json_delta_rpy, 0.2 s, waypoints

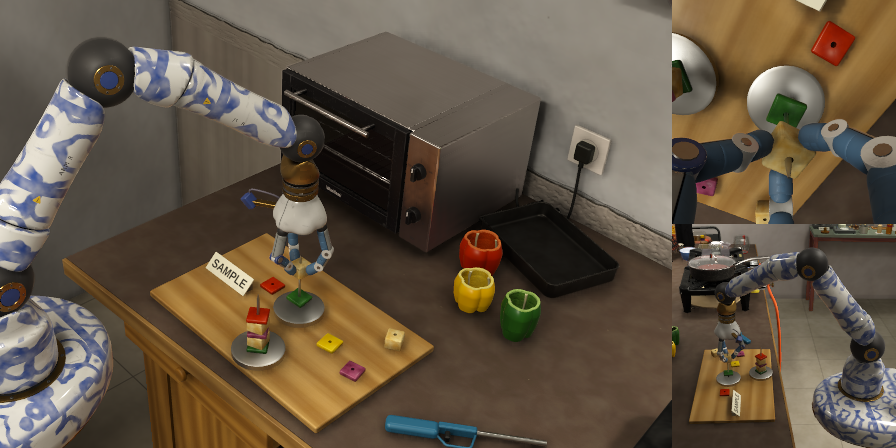R 527 -144 124, 1 -1 -100, 100 0 1, 23, tips 0 -17 144, 20 9 145, -19 8 145. Camera -309 -1024 1058, 59 57 -57, 71 -70 5

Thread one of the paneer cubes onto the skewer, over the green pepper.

{"arm": {"position": {"x": 0.3, "y": 1.0, "z": -21.2}, "rotation": {"roll": 0.1, "pitch": 0.1, "yaw": 0.0}, "grip": 0.06, "thumb": {"thumb_x": 0.0, "thumb_y": 7.7, "thumb_z": -3.6}, "index": {"index_x": -18.9, "index_y": -6.2, "index_z": -8.9}, "middle": {"middle_x": 20.0, "middle_y": -6.0, "middle_z": -9.0}}}
